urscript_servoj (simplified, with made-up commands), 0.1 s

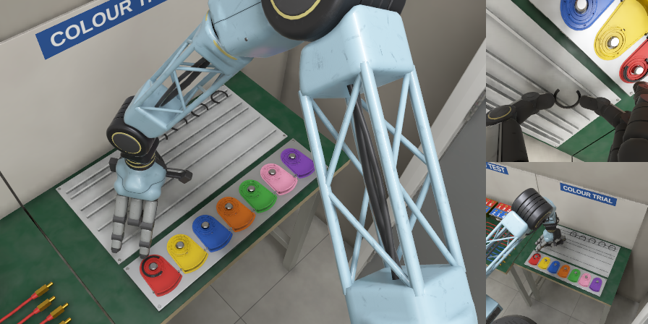R joints 25 55 31 105 -49 31 -97, 711 2 36, 3 4 -100, -71 71 1, 41, tips 0 -33 158, 30 118 162, 0 31 161, -30 117 163. Torso joints 599. Camera 186 172 951, 44 -38 -81, -58 -81 6
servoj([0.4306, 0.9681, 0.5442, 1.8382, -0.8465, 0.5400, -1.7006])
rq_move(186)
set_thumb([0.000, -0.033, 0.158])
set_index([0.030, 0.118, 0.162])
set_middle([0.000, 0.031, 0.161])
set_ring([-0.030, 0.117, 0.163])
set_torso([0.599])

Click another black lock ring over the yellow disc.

servoj([0.4694, 0.9428, 0.5609, 1.9315, -0.9074, 0.5181, -1.8138])
rq_move(212)
set_thumb([0.000, -0.031, 0.157])
set_index([0.030, 0.117, 0.163])
set_middle([0.000, 0.029, 0.160])
set_ring([-0.030, 0.121, 0.160])
